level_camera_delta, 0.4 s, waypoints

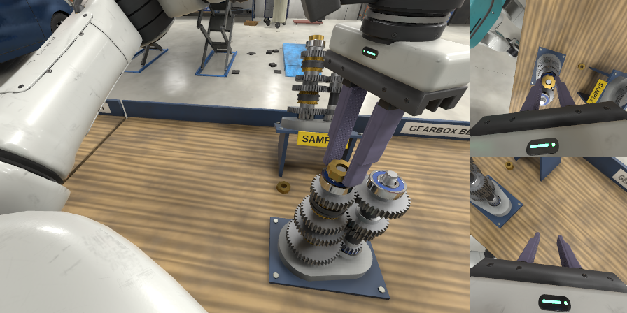R 469 312 203, -20 89 41, 90 0 43, 46. L 150 214 233, 1 100 0, -30 0 95, 34. Base. Head 40 40. Camera 456, 0 64 76, 100 0 0

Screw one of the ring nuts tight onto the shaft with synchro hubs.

R500499500 L498500501500550501466 B500500500
